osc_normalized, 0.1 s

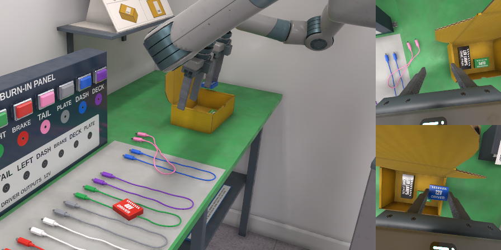R 614 -228 117, 13 2 -99, 17 -98 0, 61. L 544 32 127, 20 -1 -98, 17 -99 4, 81. Base. Camera -193 1144 629, 50 -77 -40, -82 -57 7

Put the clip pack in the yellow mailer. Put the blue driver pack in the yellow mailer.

[0.000, 0.070, -0.001, 0.000, 0.000, 0.000, 0.09, -0.011, 0.133, 0.002, 0.000, 0.000, 0.000, -0.27, 0.000, 0.000, 0.000]
